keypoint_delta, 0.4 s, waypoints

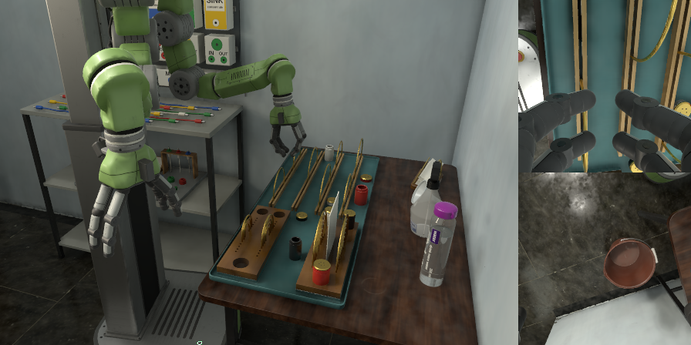R -210 424 644, 0 100 1, 61 0 79, 126, tips 18 -74 147, 18 74 147, -18 74 147, -18 -74 147. L 92 565 1274, 14 99 -7, 94 -16 -32, 14, tips 19 15 147, 18 -15 146, -18 -15 146, -18 15 146. Base. Camera 698, 0 45 89, 100 1 0

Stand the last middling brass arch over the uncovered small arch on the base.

R500500500i500500500m500500500 L532519634506500504498501507t500500500i500500500m500500500r500501500 B500500500
